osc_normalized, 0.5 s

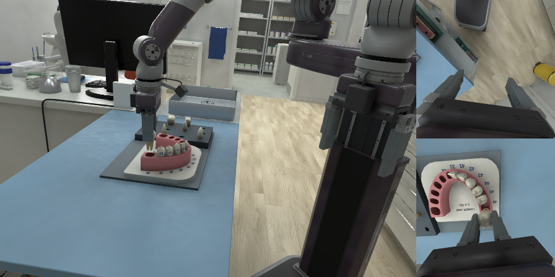R 568 -251 127, -1 0 -100, 56 83 0, 29. L 419 230 250, 0 0 -100, 0 100 0, 94. Base. Camera 873 443 439, -54 -75 -39, -82 56 8

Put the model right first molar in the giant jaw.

[-0.002, -0.001, -0.072, 0.000, 0.000, 0.000, 0.59, 0.000, 0.000, 0.000, 0.000, 0.000, 0.000, -1.00, 0.000, 0.000, 0.000]
